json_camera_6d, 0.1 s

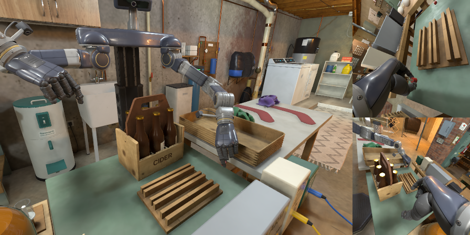R -312 -50 494, 9 75 65, 99 2 -15, 47, tips 15 3 124, 15 87 125, 6 44 75, -10 40 66, -21 39 59. L 179 164 644, 19 96 22, 32 -28 91, 2, tips 15 -35 124, 16 -60 125, 6 -45 63, -10 -41 57, -22 -41 51. Base. Camera 463, 3 -93 -36
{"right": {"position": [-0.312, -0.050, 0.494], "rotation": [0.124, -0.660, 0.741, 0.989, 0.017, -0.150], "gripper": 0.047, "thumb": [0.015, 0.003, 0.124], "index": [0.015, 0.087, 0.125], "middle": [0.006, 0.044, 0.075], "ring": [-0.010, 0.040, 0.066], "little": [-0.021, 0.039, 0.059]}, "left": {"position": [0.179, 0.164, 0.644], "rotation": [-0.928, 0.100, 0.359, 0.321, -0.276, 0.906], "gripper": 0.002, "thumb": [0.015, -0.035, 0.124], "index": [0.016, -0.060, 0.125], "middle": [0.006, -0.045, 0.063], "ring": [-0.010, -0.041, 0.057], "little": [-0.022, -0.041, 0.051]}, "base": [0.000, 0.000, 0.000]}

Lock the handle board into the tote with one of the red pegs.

{"right": {"position": [-0.280, -0.038, 0.487], "rotation": [0.166, -0.752, 0.638, 0.972, 0.015, -0.236], "gripper": 0.030, "thumb": [0.015, 0.017, 0.124], "index": [0.015, 0.074, 0.125], "middle": [0.006, 0.044, 0.074], "ring": [-0.010, 0.040, 0.066], "little": [-0.021, 0.040, 0.059]}, "left": {"position": [0.152, 0.137, 0.619], "rotation": [-0.926, 0.052, 0.374, 0.364, -0.143, 0.920], "gripper": 0.000, "thumb": [0.016, -0.046, 0.120], "index": [0.017, -0.049, 0.121], "middle": [0.006, -0.045, 0.063], "ring": [-0.010, -0.042, 0.056], "little": [-0.021, -0.042, 0.051]}, "base": [0.000, 0.000, 0.000]}
